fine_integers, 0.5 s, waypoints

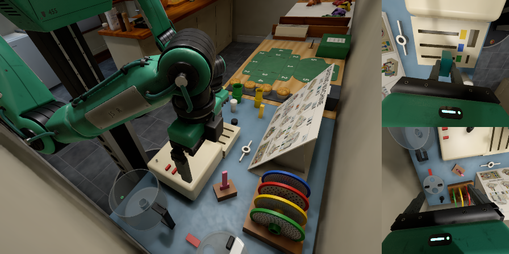R 595 -147 313, 0 0 -100, 0 100 0, 110. L 455 175 129, 0 0 -100, -99 14 0, 25. Base. Camera 737 -338 628, -46 56 -69, 84 53 -13
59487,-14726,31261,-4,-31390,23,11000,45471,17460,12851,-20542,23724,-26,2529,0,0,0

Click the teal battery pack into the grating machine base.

59494,-14762,31269,-5,-31403,19,11000,37098,11774,12065,-21853,22673,62,0,-1,1,0
